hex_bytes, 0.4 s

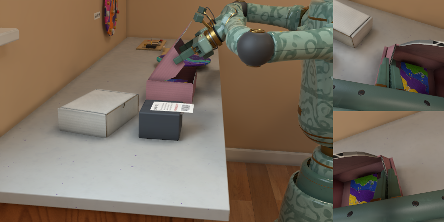R 70 283 1568, -81 57 13, 18 4 98, 2. L 45 283 1354, -81 57 9, 9 -3 100, 2. Base. Camera 1285, 1 32 95, 100 -3 0

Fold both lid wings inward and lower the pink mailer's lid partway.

6F280991B829B86804FFE6F88009157D9B8E7F2FFF800800800
